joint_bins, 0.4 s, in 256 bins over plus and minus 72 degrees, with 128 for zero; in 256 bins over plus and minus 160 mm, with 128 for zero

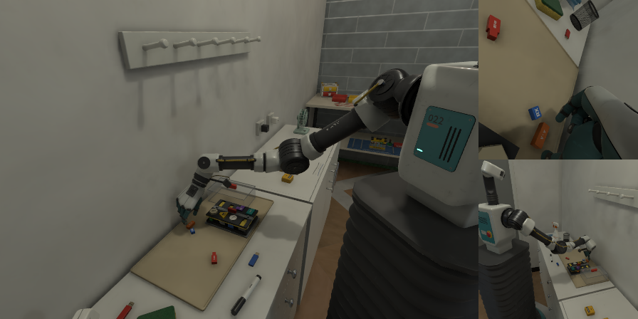R joints 33 31 53 55 -63 -75, 557 -460 871, 18 -18 -97, 71 71 0, 28, tips 15 16 124, 15 75 125, 6 44 74, -10 40 66, -22 39 59. Torso joints 456. Base. Camera 558 311 1487, -23 -86 -45, -96 27 -3

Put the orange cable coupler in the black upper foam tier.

130 128 125 128 128 125 81 128 128 128 128 130 128 128 128 128 128 128 128 128 128 128 128 128 128 128
